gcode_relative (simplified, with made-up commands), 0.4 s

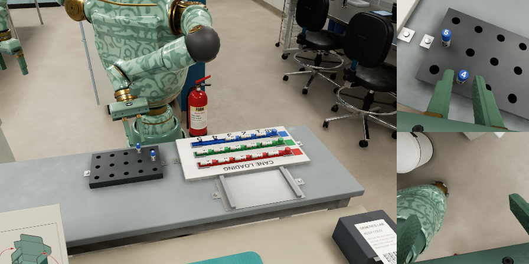R 320 -431 966, 0 0 -100, 0 -100 0, 110. L 468 228 907, 46 46 -76, 70 -72 -1, 24. Base. Camera 1077 692 1457, -75 -32 -57, -39 92 0

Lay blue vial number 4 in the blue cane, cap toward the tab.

T2 G91 G1 X-0.5 Y-0.3 Z-9.5
